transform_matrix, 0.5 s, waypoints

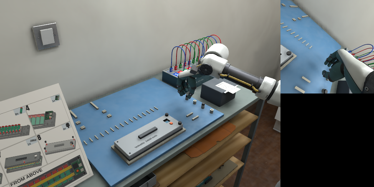R 499 -495 78, -1 1 -100, 96 -28 -1, 20, tips 15 29 124, 21 64 125, 4 64 125, -13 65 122, -28 66 110. Base. Camera 220 334 595, 45 -73 -51, -86 -51 -1
matrix: 0.278 0.960 -0.010 0.499 0.960 -0.278 0.007 -0.495 0.004 -0.012 -1.000 0.078; gripper: 0.020; thumb: 0.015 0.029 0.124; index: 0.021 0.064 0.125; middle: 0.004 0.064 0.125; ring: -0.013 0.065 0.122; little: -0.028 0.066 0.110
base: 0.000 0.000 0.000

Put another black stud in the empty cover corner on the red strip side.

matrix: 0.088 0.996 -0.003 0.514 0.996 -0.088 0.002 -0.555 0.002 -0.004 -1.000 0.079; little: -0.028 0.067 0.110
